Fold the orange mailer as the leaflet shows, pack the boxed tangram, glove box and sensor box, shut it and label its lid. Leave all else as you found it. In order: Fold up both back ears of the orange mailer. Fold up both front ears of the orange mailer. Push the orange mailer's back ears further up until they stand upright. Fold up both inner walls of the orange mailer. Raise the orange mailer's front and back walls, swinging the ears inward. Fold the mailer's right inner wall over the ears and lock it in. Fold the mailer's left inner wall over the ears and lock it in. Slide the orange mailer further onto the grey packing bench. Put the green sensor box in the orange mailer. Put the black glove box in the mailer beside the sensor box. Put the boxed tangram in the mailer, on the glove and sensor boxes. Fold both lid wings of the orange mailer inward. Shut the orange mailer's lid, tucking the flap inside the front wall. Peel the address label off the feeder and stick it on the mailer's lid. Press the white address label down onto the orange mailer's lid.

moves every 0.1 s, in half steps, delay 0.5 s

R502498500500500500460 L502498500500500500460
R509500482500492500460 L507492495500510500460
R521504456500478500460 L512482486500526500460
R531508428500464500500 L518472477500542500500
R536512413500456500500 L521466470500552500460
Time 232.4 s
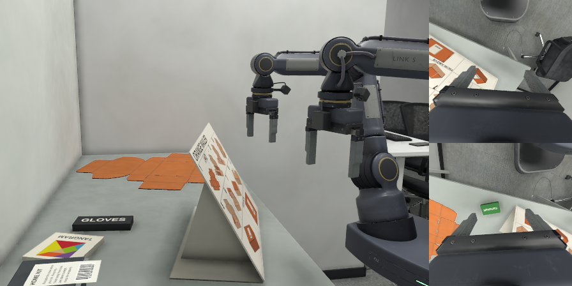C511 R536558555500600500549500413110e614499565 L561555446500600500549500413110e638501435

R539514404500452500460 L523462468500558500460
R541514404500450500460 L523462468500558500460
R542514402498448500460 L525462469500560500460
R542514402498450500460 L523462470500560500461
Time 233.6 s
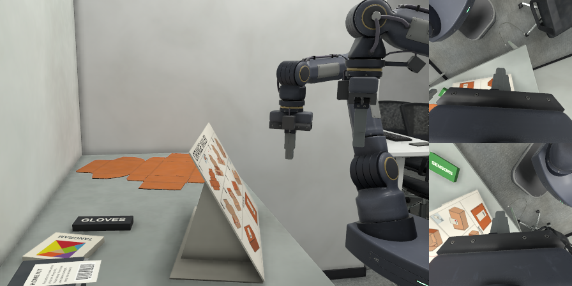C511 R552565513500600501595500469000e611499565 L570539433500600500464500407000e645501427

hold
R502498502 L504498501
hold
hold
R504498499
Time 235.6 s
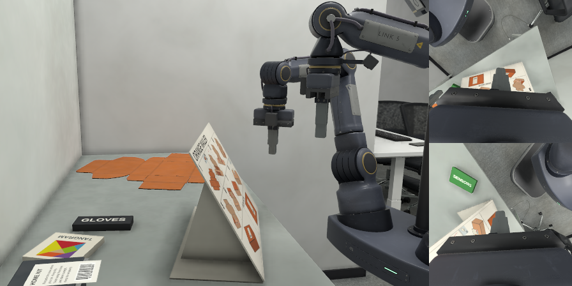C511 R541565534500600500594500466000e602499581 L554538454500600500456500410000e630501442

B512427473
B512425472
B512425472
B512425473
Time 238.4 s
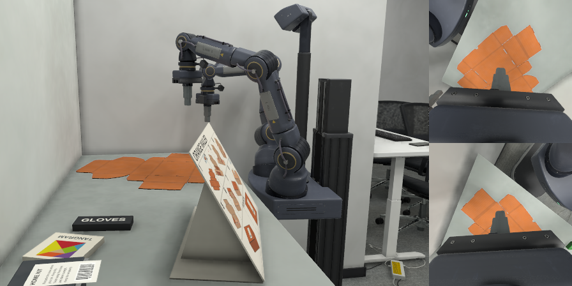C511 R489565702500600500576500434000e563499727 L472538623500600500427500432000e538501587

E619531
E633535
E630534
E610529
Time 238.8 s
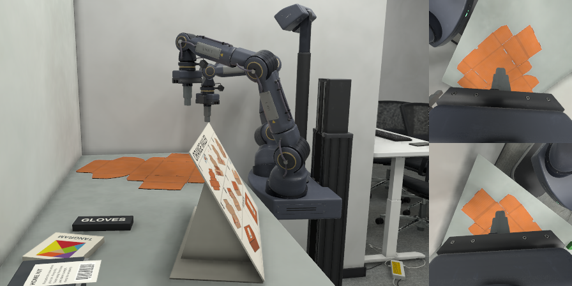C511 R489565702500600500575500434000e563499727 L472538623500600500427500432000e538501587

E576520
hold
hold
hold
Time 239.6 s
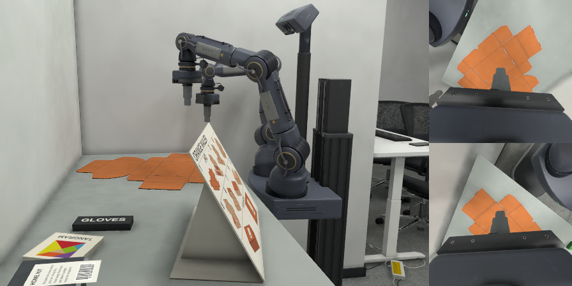C511 R489565702500600500575500434000e563499727 L472538623500600500427500432000e538501587

R479510503 L483522487500502500500
R453522506502500501500 L461544475498506499500
R430534508504498499500 L439566465496508499500
R419538509504498499500 L432576459496510501500
R414540510504498499500 L429582456496510501500
R414540512504500501500 L429582454496510501500
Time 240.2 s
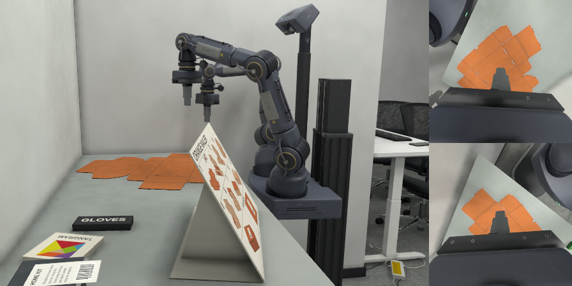C511 R488565703500600500576500434000e562499726 L471539622500600500426500432000e538501586

R416540511504500501500 L430578459498510501500
R416540511504500501500 L430578459498510501500
R414542510506498502500 L427582456496510501500
R412542512 L427584456496510501500
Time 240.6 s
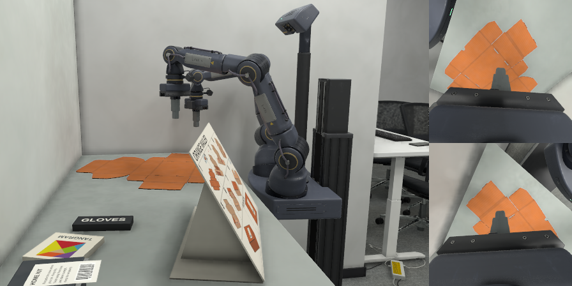C511 R471573705501600503576501435000e545500723 L457555614501600497422499437000e529505586

R417542509504498501500 L430580459496510501500
R421546510504500501500 L432582461496508501500
R433560503 L437590471498508501500
R446572500 L447596480498506501500
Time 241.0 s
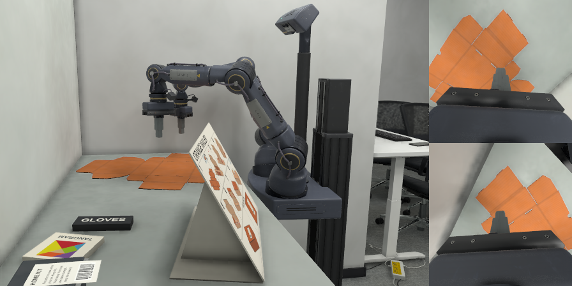C511 R453582707501600506576503436000e527504719 L442572606500600495418497443000e517513586

R466570495502498501500 L466588495
R483554493 L482568506
R494532492 L494540507
R499512498 L499514502
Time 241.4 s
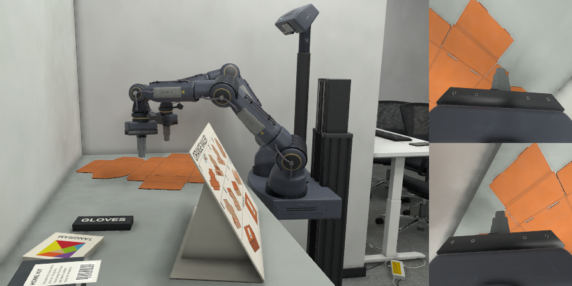C511 R439590709501600508577504436000e515510716 L429587599500600492415496448000e508522587

L502500501
R502498499
hold
hold
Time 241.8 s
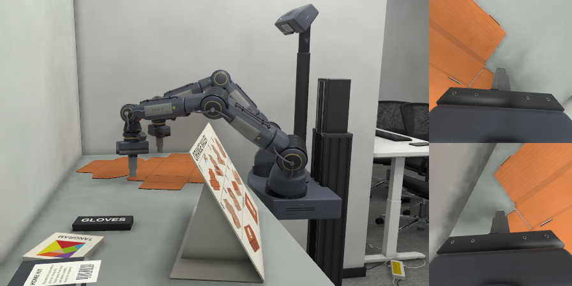C511 R432604708501600509577504437000e505518714 L423603598500600491414496450000e499532588

R501516498499502502500 L502516507
R501530496 L503530513499502502500
R500526492 L504528516
R501506488 L503506513
R501492488 L503494513
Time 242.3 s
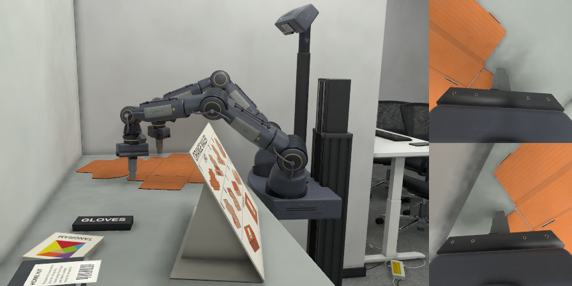C511 R432604707501600509577505437000e504518714 L422604598500600491414495450000e499533588

R501484488 L504486507
R499482479500498500500 L512484493502498501500
R501488465498494501500 L525488478502494501500
R500492452498492501500 L532492465502492499500
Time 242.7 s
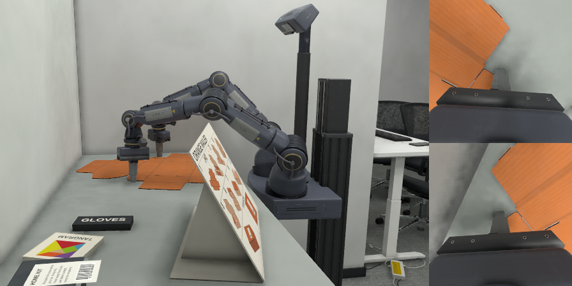C511 R432608707500600509577505436000e503519714 L423608600498600491414494450000e499533589

R500494444498490499500 L536494458502490499500
R501494440498490499500 L537494456502490501500
R501494440498490499500 L537494456502490501500
R501492440498490501500 L539494457502490501500
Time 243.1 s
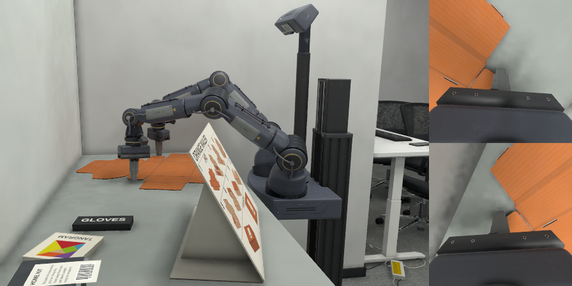C511 R431606705500600510577506437000e503519713 L424606599499600490414494449000e499532589

R501494442498490501500 L536494458502490501500
R502494447498490501500 L535494462502492499500
R500494454498492499500 L529492470502494499500
R501484465498494499500 L518484486
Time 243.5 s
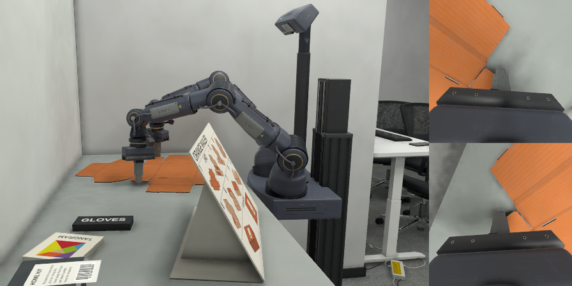C511 R431605694500600509582506442000e502519708 L431606588499600490418494443000e506525581

R502472476 L507472504502498501500
R505456472494498500500 L502456525506500502500
R505446460490500499500 L499446541510500501500
R506446439484500500500 L496446561516500500500
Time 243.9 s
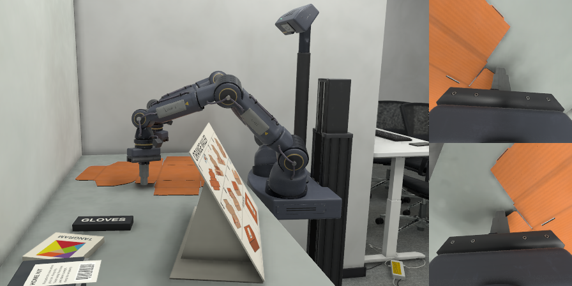C511 R431605685499600510585506447000e501519704 L438605580500600491422494438000e511521576

R508458423480500499500 L496458578520500501500
R509480413480498499500 L495480588520500501500
R506498415482500497500 L496500586516500500500
R508514417486500498500 L495516588514500502500
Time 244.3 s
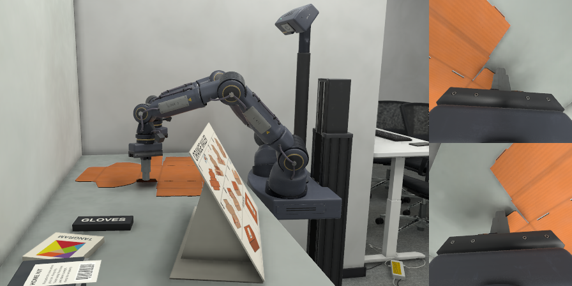C511 R431597680499600507585505448000e502518703 L438597582500600493422495437000e514518576

R508530417487500501500 L496532586512500501500
R508558430 L497558572
R506564448 L498564553
R503514490504500501500 L501514511498500501500
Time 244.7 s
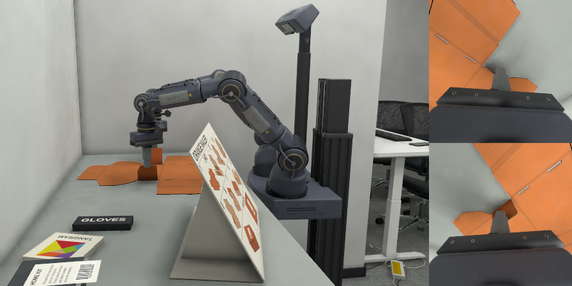C511 R432592664500600495586497448000e502518700 L437592597500600505423503437000e513518579

R500448531508500500500 L504448468493500502500
R498422568512500501500 L507420434487500501500
R500438587516500502500 L512438416484500498500
R510470596514500502500 L525470407484500498500
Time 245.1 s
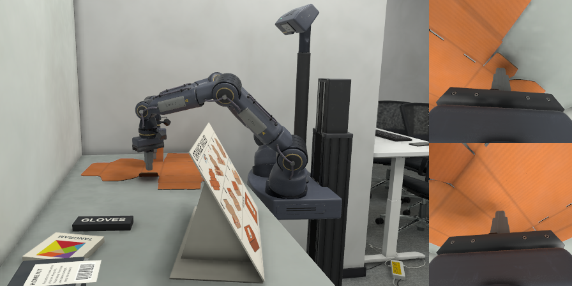C511 R433602650500599490586494449000e498522695 L436603612500600510422506437000e508522584

R530492595510500501500 L543492410488500499500
R566508586508500500500 L576508425492500500500
R595518571508500500500 L604518443494500500500
R614522553 L622522462494500500500
